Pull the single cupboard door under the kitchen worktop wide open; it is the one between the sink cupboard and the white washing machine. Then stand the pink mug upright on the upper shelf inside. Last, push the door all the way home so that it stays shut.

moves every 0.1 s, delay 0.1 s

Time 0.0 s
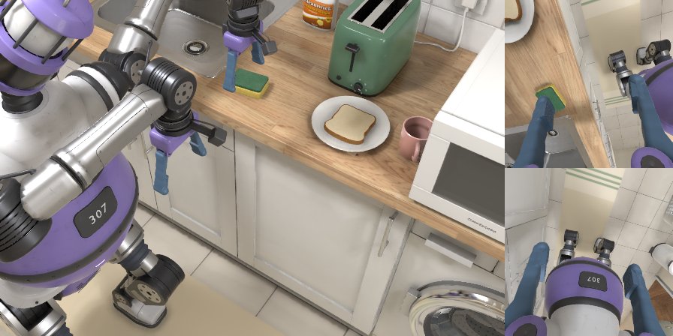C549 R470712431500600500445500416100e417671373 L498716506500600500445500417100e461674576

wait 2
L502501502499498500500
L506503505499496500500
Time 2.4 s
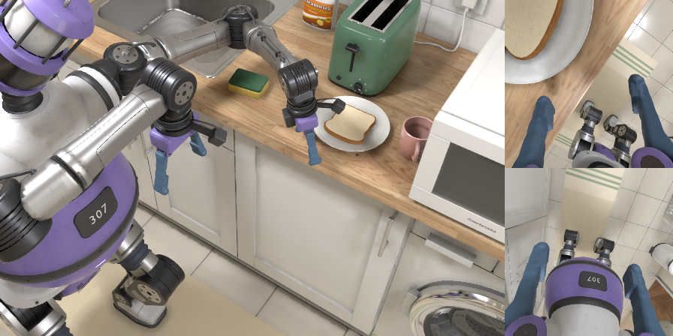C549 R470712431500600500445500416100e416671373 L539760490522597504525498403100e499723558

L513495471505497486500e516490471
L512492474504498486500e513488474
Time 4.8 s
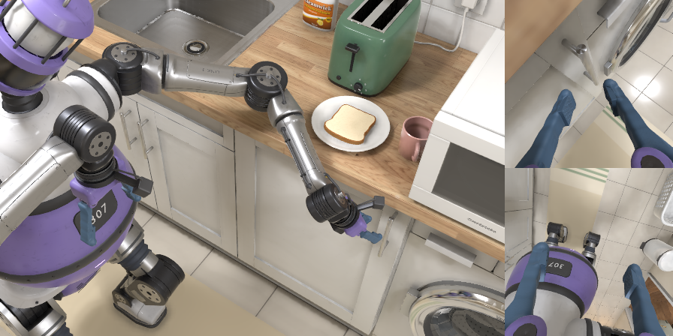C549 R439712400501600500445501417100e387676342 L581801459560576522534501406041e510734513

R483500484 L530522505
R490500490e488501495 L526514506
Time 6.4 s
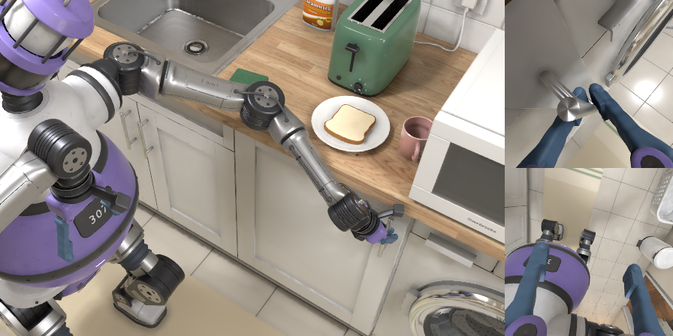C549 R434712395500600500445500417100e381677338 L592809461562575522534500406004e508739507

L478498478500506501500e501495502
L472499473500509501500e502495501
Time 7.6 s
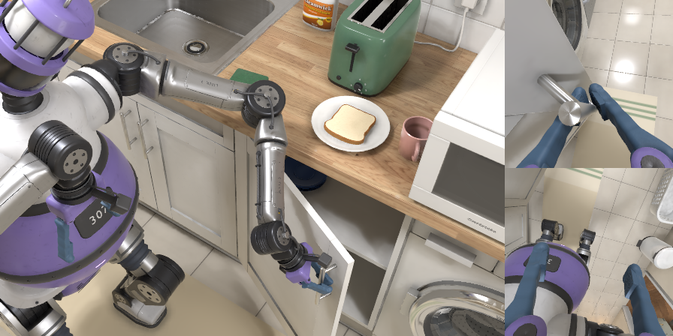C549 R434712395500600500445500417100e381677338 L544809422562577485477499403004e509738505

L447499486501518502500e500498499
L446499489501518501500e500498498
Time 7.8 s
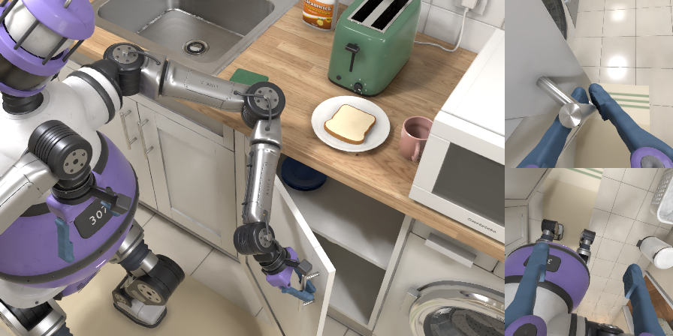C549 R434712395500600500445500416100e381677338 L533809417559578477465499406003e509738504

L445499492501518501500e500499499
L446499495502519501500e500499499
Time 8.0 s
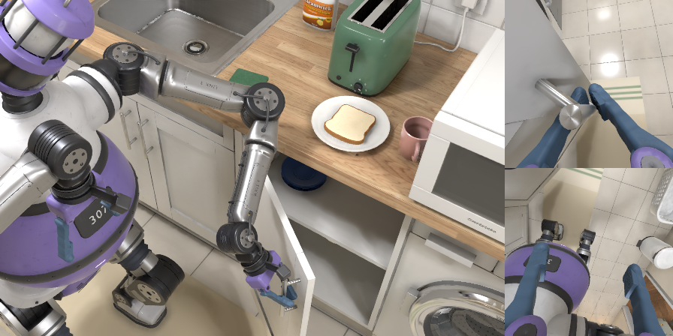C549 R434712395500600500445500416100e381677338 L521809413555578469452499412003e508738503

L447499498502519501500e500499499
L447499501502519501500e500500499
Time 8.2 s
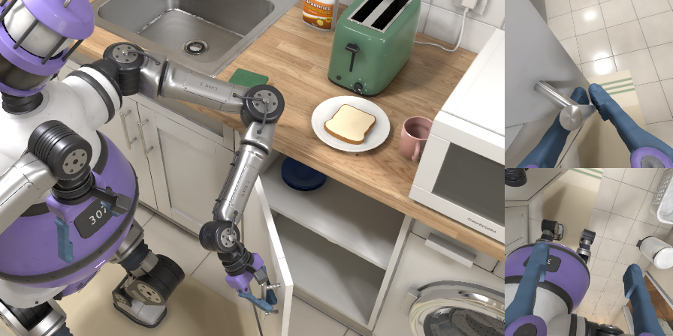C549 R434712395500600500445500416100e381677338 L509809411550578462440499420003e508738502

L447499504502519501500e500500499
L449499507502519501500e500499499
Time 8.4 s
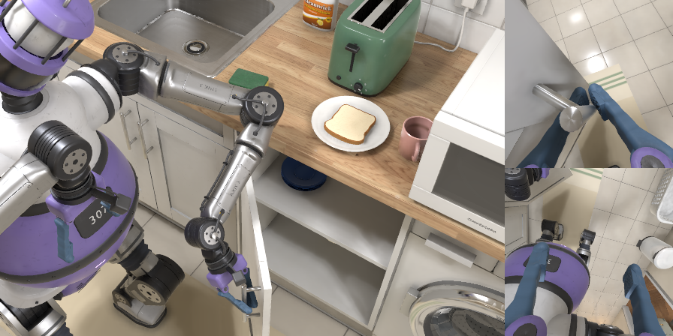C549 R434712395500600500445500417100e381677338 L498809409543579456429499429003e508739501

L450499509503519501500e501497499
L451499512503519501500e500498498
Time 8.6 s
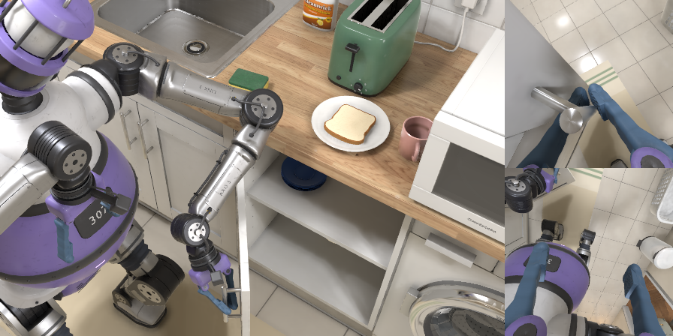C549 R434712395500600500445500417100e381677338 L486809409537579451420499440002e508739499

L453499514502519501500e500498499
L456499516502518501500e500498499
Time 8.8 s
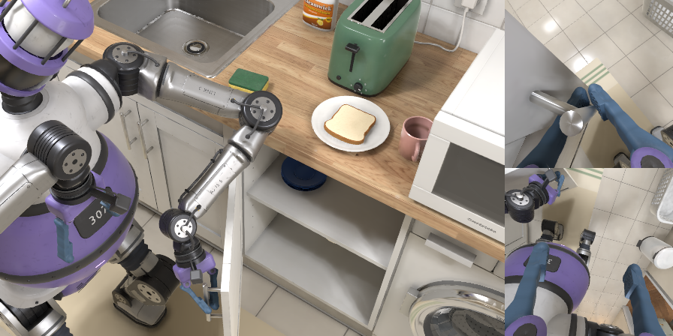C549 R434712395500600500445500417100e381677338 L475809409529579447412499452002e507739498

L464499517503515500500
L474499516503512500500
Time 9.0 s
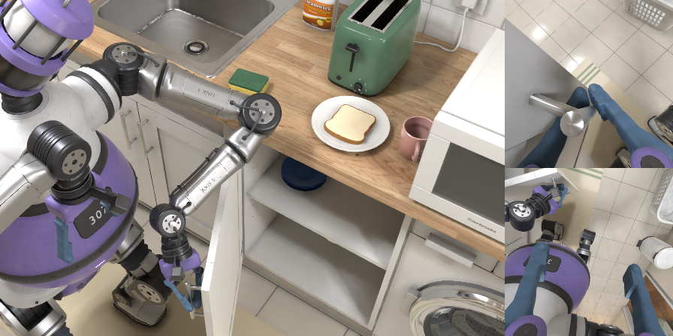C549 R434712395500600500445500417100e381677338 L466809411522580444407499463002e507740496

L487499513502507500500
hold
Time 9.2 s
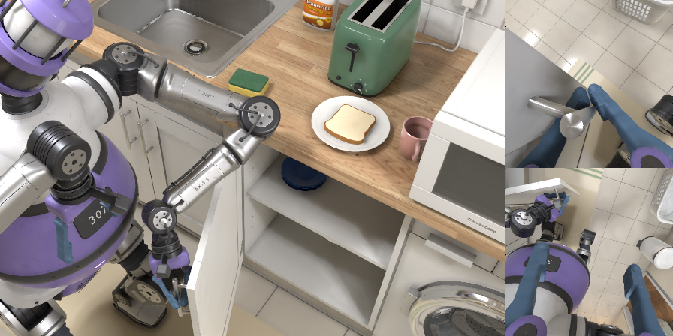C549 R434712394500600500445500417100e381677338 L461809412518580443405499470002e506740496

hold
L503499510
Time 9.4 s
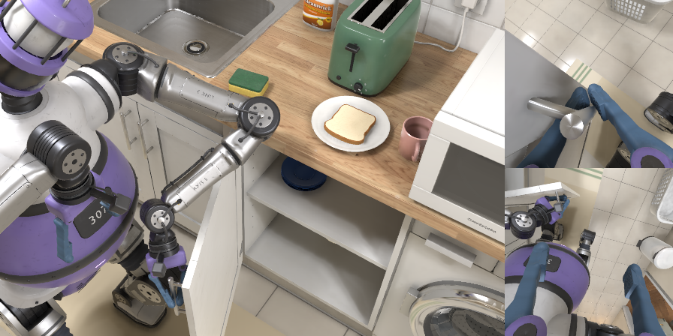C549 R434712395500600500445500417100e381677338 L460809412517580442404499471001e506740496

L503499510502501500519
hold
hold
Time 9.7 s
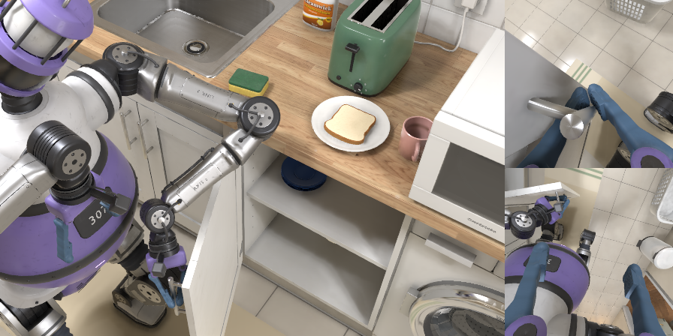C549 R434712395500600500445500417100e381677338 L460809413517580443404500471018e507739497

hold
L499500501
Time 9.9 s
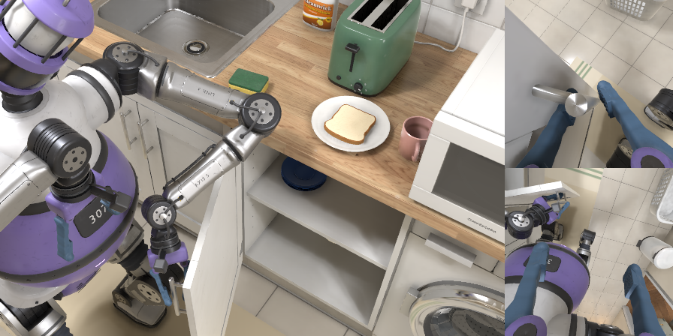C549 R434712395500600500445500416100e381677338 L461808414517581443404500471025e507739498

L497498512500500500500
L494496522
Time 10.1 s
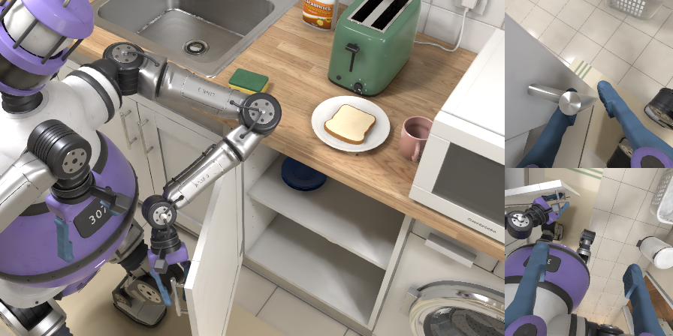C549 R434712395500600500445500416100e381677338 L460808415517581444404500472025e507739499

L493495520502498501500
L493494514505496501500e502494497
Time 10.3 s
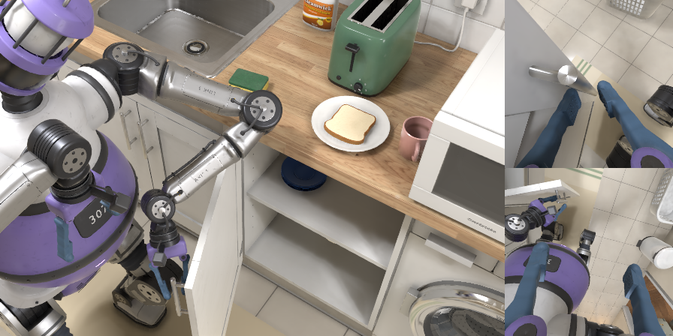C549 R434712395500600500445500417100e381677338 L459807421517581444404499471025e508739502

L494490508509494503500
L494486504512492504500
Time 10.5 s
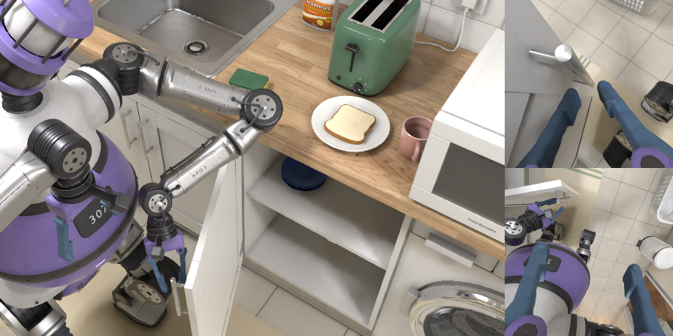C549 R434712395500600500445500417100e381677338 L457806423517584448405500468025e508737499

L495482502513491505500
L496479502514490506500
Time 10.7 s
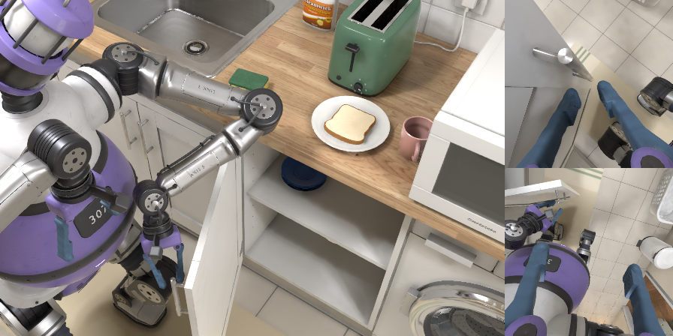C549 R434712395500600500445500416100e381677338 L456802424517589458408500461025e508734495

L497477502514490506500
L498476500513490506500
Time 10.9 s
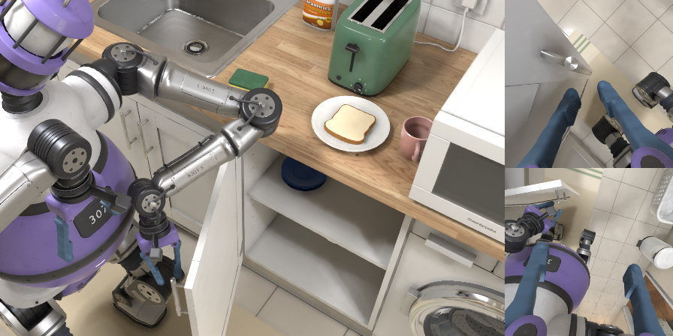C549 R434712395500600500445500417100e381677338 L455797424516594469411499454025e507730491

L501474499513490507500e499481489
L503471498513490508500
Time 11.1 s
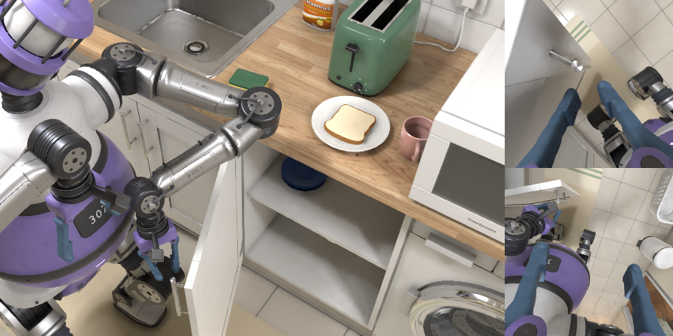C549 R434712395500600500445500417100e381677338 L455793424514596477414500449025e507729490

L507467497513491509500
L511464495512491509508
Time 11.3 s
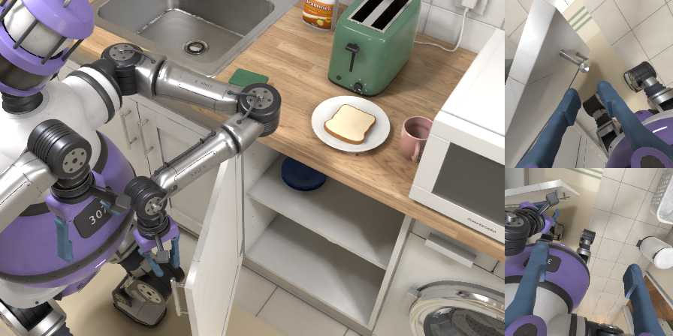C549 R434712395500600500445500417100e381677338 L456785424508599490419500441025e507723487

L518462492511491509500
L524462490510493508518
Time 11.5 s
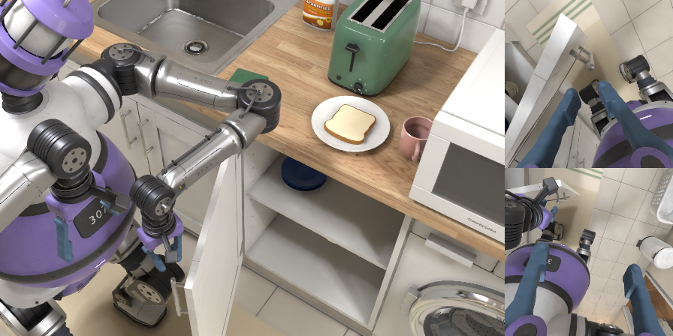C549 R434712395500600500445500417100e381677338 L458778423502600497423500437026e507721487

L530465488507495506500
L533470486504497504507
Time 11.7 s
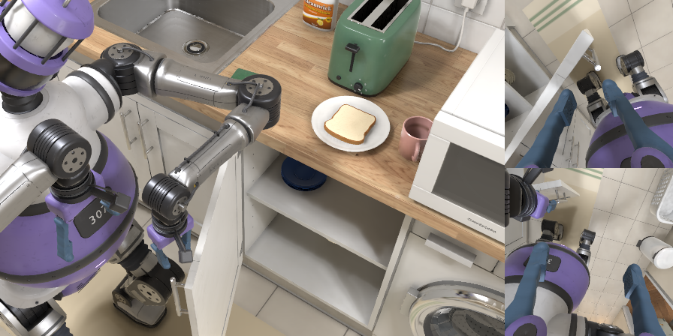C549 R434712395500600500445500417100e381677338 L465768420494600505427500432044e507716487

L536474485502500501500
L536478486e498487497
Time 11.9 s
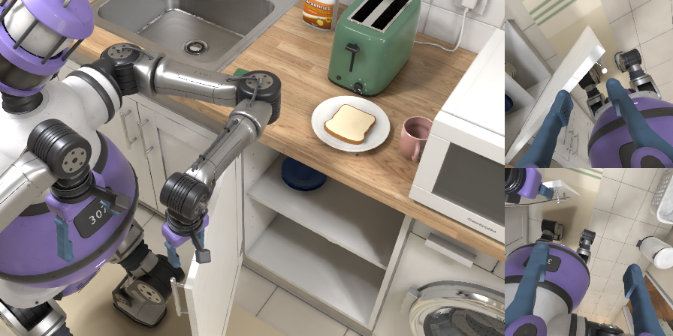C549 R434712395500600500445500417100e381677338 L471763418492599507428499430050e507715487

L532483488499502499500e499489500
L524489491498502498500e499492499
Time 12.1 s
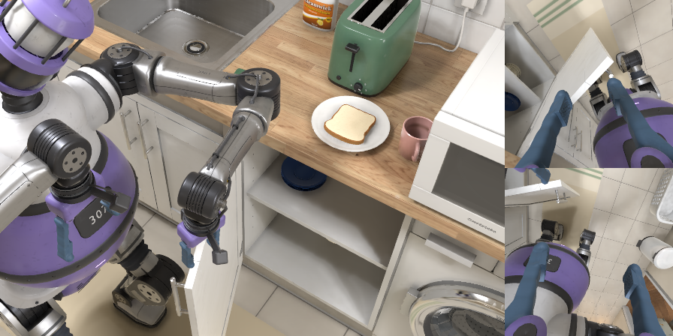C549 R434712395500600500445500416100e381677338 L481756414492599508427499431050e506711486

L513495495
L504499498
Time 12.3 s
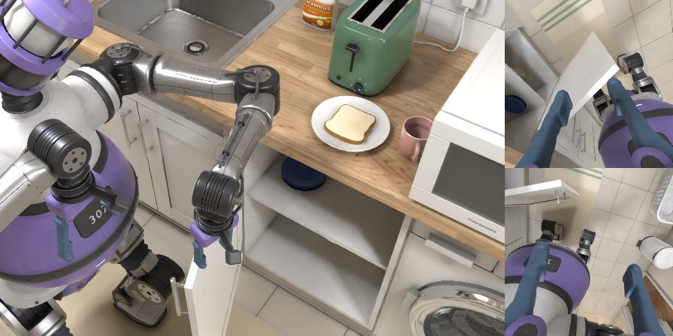C549 R434712395500600500445500416100e381677338 L486754412493600507426499432050e506710486

hold
hold
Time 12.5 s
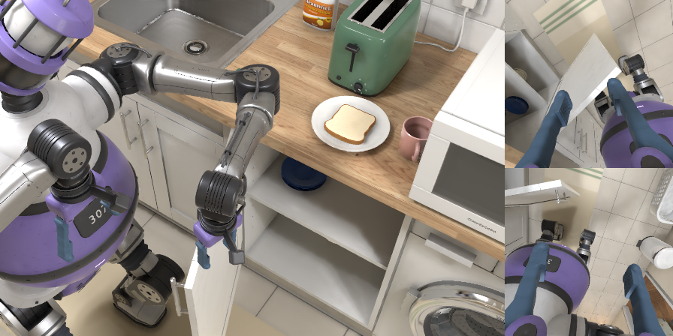C549 R434712395500600500445500416100e381677338 L486754412494600507426500432050e506710486

L500500499
L502497496498501499500
L506491491496501497500
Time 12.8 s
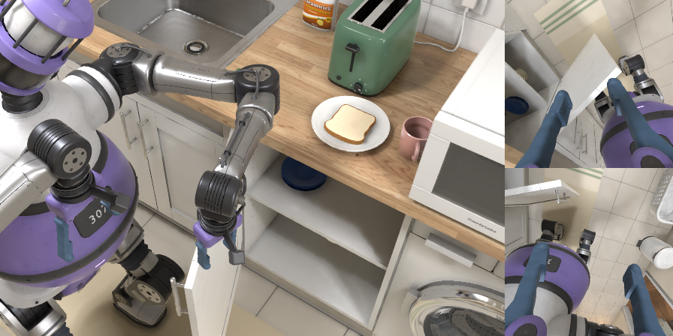C549 R434712395500600500445500417100e381677338 L486754412494600506426500433050e506710486

L509485485493502495500e498500495
L512478479490502494500e498505494
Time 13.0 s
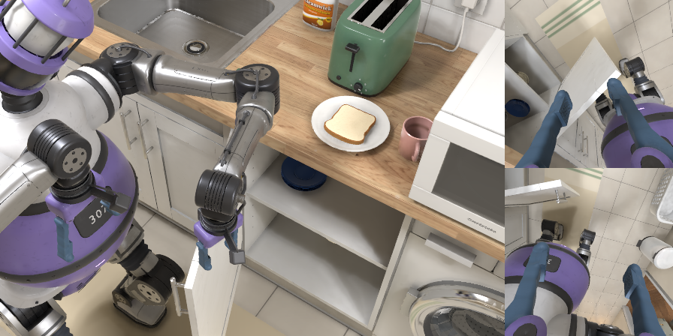C549 R434712395500600500445500417100e381677338 L488752409497600502425499433050e506709485

L517472475487502492500e498501495
L521465472485502490500e497499493
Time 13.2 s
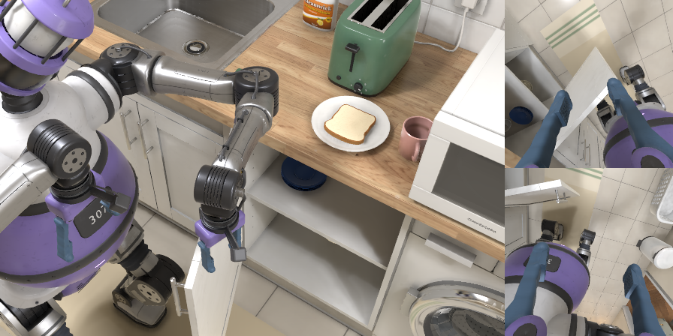C549 R434712395500600500445500417100e381677338 L491746404502600494424498435050e505710484

L524456470483502488500e496500491
L528450471482501487500e496502491
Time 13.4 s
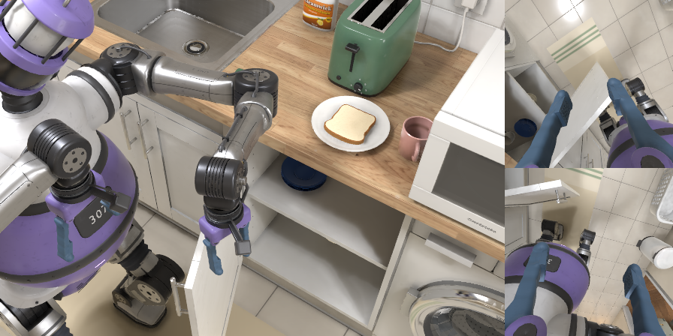C549 R434712395500600500445500417100e381677338 L495740400508599485423497436050e505709483

L533444475481499487500e496502491
L537439480481497486500e495502490
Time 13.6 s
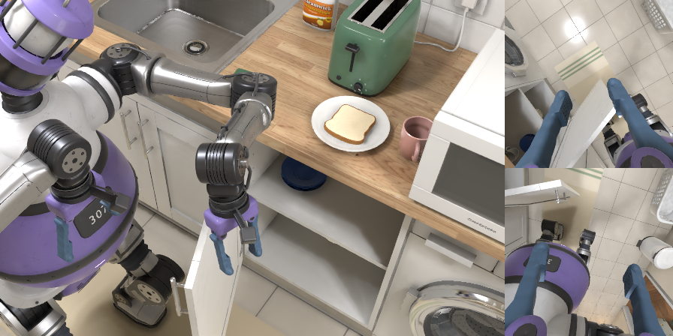C549 R434712395500600500445500416100e381677338 L503726392519593469422495437050e503710479

L541438486482495486500e494502488
L545438494483492487500e494502489
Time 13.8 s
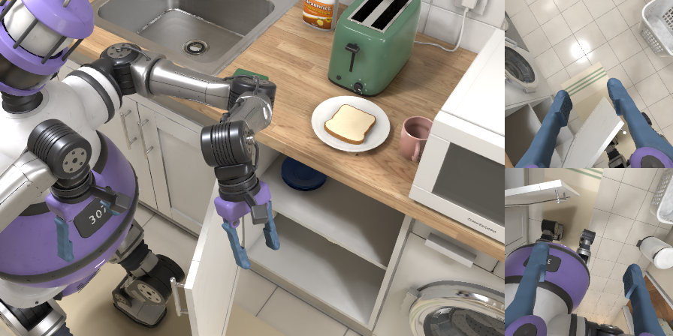C549 R434712395500600500445500417100e381677338 L512712388530585457423495436050e502710476

L549443504484490488500e495503490
L552450513487488489500e495503491
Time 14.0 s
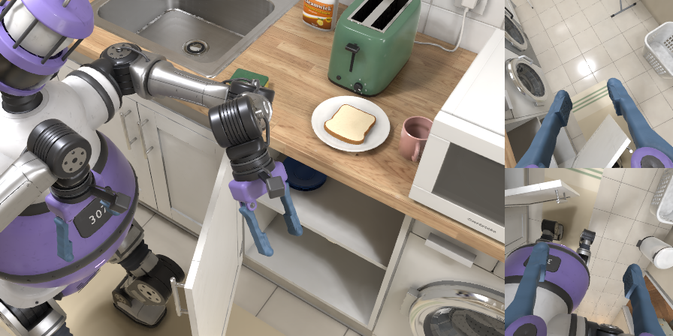C549 R434712395500600500445500416100e381677338 L522698388540577450427493432050e500710474

L554459520490487491500e494504490
L553469525492486494500e493506489
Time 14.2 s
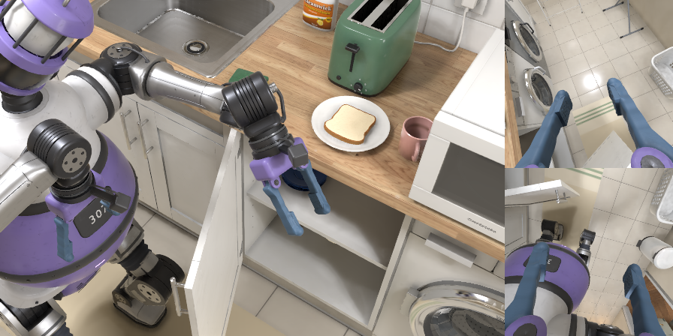C549 R434712395500600500445500417100e381677338 L531690390548571448432492427050e500710473

L551482530495485496500e493506488
L549493532499485498500e493504490
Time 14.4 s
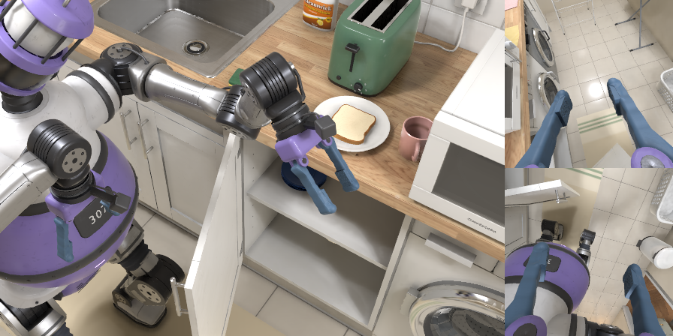C549 R434712395500600500445500417100e381677338 L545682398557565450441490420050e498711469

L544504532501486500500e494504490
L538511532503488501500e495506492
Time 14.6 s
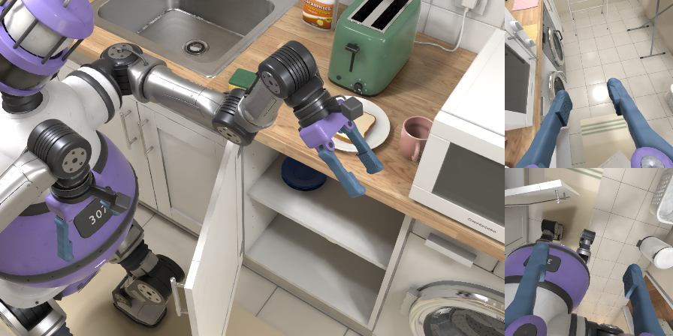C549 R434712395500600500445500417100e381677338 L556682405562565456450490414050e496712467

L533518530505489503500e495505493
L527522526506490504500e494504492
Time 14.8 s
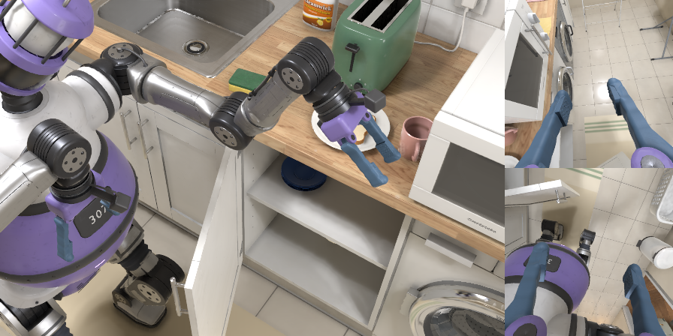C549 R434712395500600500445500416100e381677338 L564685413564567463457492410050e495713466

L521524522506492505500e493505492
L516524518506494505500e494505494
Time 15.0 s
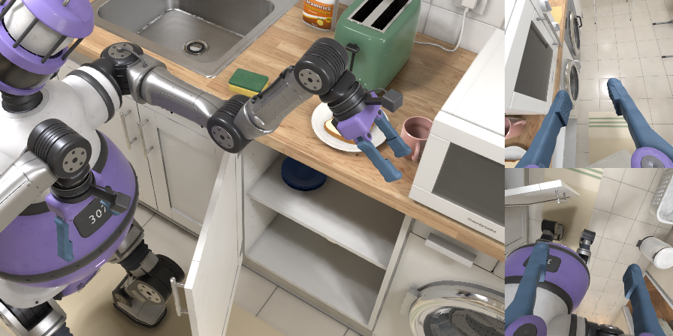C549 R434712395500600500445500416100e381677338 L569690418564571470464494407050e494714464

L512521515506495504500e497502496
L508517511505496503500e497502496
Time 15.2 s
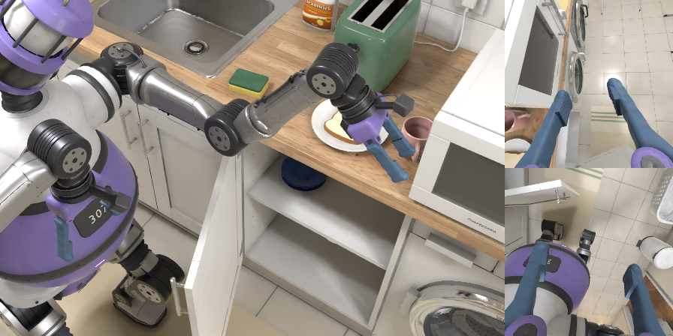C549 R434712395500600500445500417100e381677338 L572695422562575476467496406050e493714463

L504512508504498502500e498501496
L502507505502499502500e499501499
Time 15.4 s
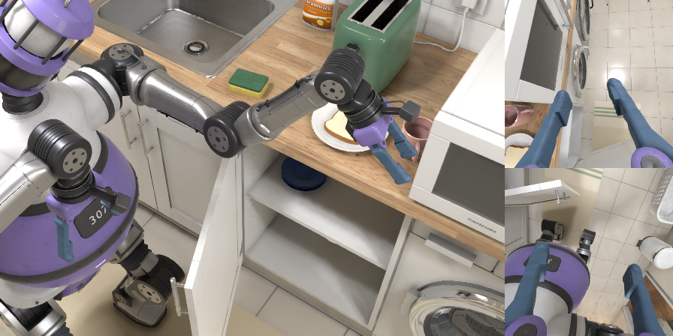C549 R434712395500600500445500417100e381677338 L573698424561577479469498405050e493715462

L501503502501499501500
hold
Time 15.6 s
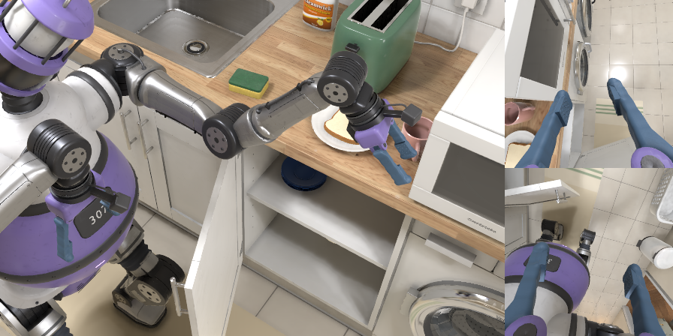C549 R434712395500600500445500416100e381677338 L574700425560578481470500405050e493715462

L500501500
hold
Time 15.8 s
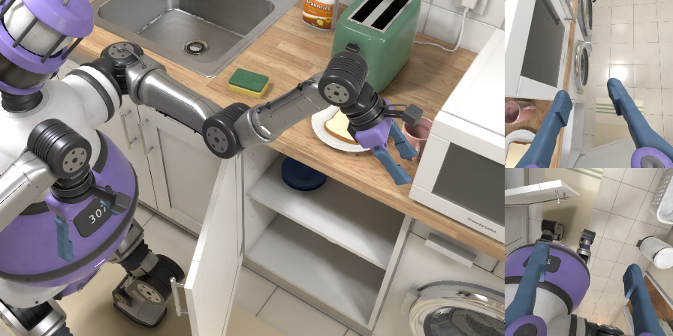C549 R434712395500600500445500416100e381677338 L574700425560578482470500404050e493715462

hold
L501499501
L503496504499499499500
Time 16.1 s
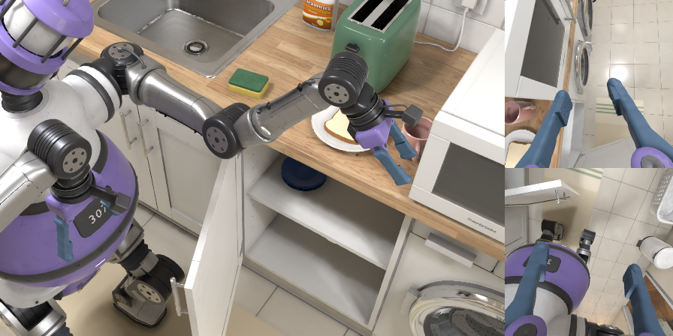C549 R434712395500600500445500416100e381677338 L574700425560578482470500404050e493715462

L506492510498498498500e500496499
L510488516497497498500e499494500
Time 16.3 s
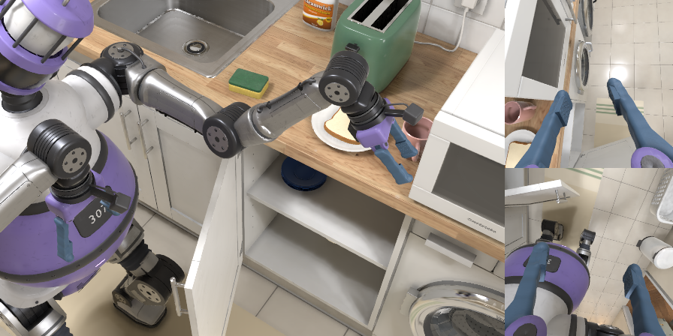C549 R434712395500600500445500417100e381677338 L575699426561577482471500404050e493714462

L513484521496495497500e502492503
L516481528496494496500e502491504
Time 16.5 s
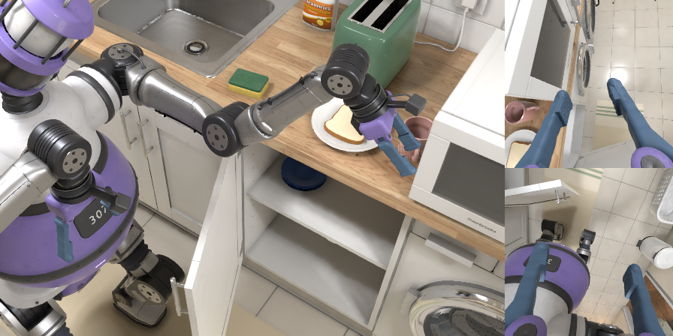C549 R434712395500600500445500417100e381677338 L577696430563576481474497403050e493712463

L518480535495493496500e502489504
L519479541495491496500e501487504
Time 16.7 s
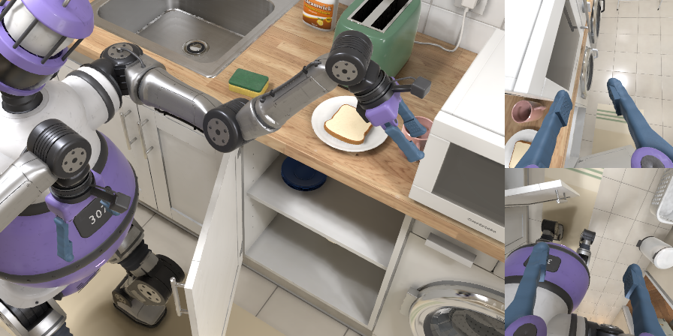C549 R434712395500600500445500417100e381677338 L581691437566573482479495402050e494710464

L520481547495490496500e501486504
L520484552495489496500e502485505
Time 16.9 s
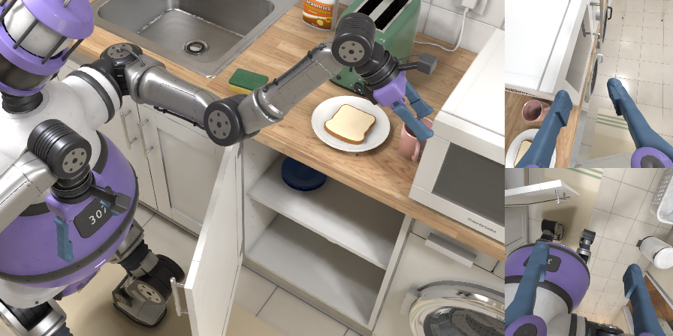C549 R434712395500600500445500416100e381677338 L585687447569570483485491401050e494706465

L519488556496489497500e502483506
L517493558497489499500e500483507
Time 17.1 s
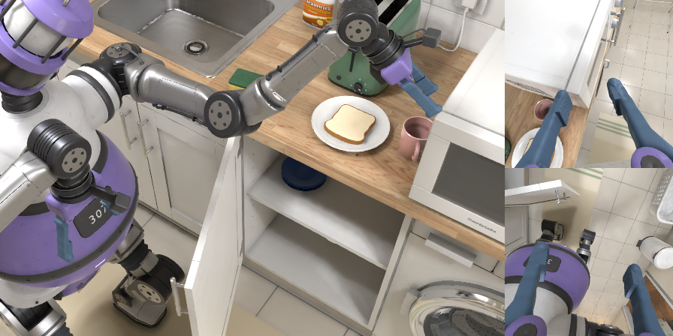C549 R434712395500600500445500417100e381677338 L589684460572568487493487401050e494703466

L514499560497488500500e501482507
L512506560498489501500e500483507
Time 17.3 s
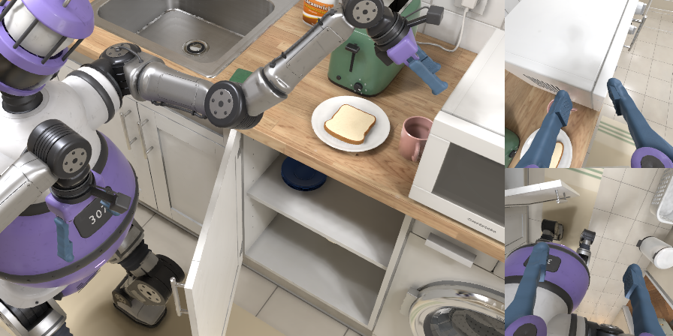C549 R434712395500600500445500417100e381677338 L592683469573567489499485401050e494701467

L509513557499490503500e499482507
L506520552499491505500e498481507
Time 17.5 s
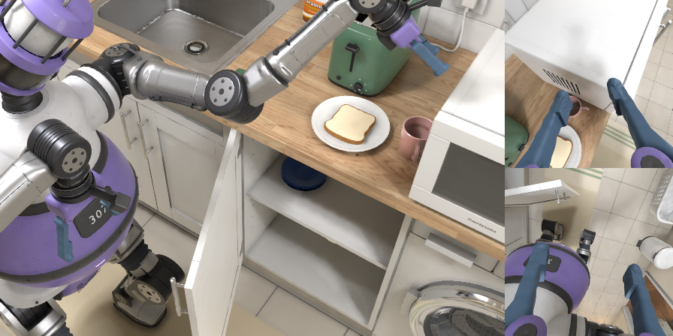C549 R434712395500600500445500417100e381677338 L595684483573568494507483402050e494697469

L503525547500493506500e498482508
L500529540502495507500e497483507
